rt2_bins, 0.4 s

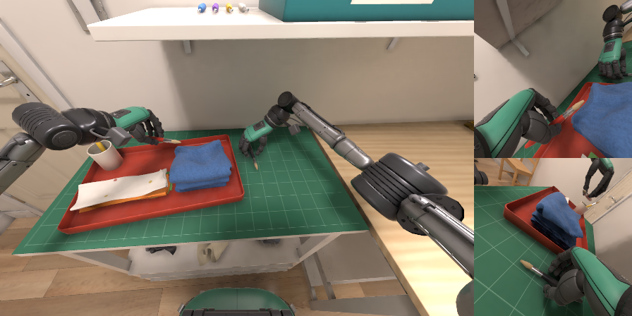R 605 -60 18, 0 3 -100, -17 99 3, 25, tips 15 26 124, 21 67 126, 4 67 125, -13 67 121, -28 70 109. L 531 235 159, 32 -11 -94, -90 27 -34, 9, tips 15 -33 124, 21 -57 126, 5 -57 124, -13 -53 122, -28 -54 109. Base. Head 0 36. Camera 170 0 456, 68 0 -73, 0 -100 0

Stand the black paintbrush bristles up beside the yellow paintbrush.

0 128 128 127 128 128 128 211 128 131 128 128 123 128 128 124 128 128 124 128 128 124 128 128 128 128 128 128 128 255 128 128 128 128 128 128 128 128 128 128 128 128 128 128 128 128 128 128 128 128
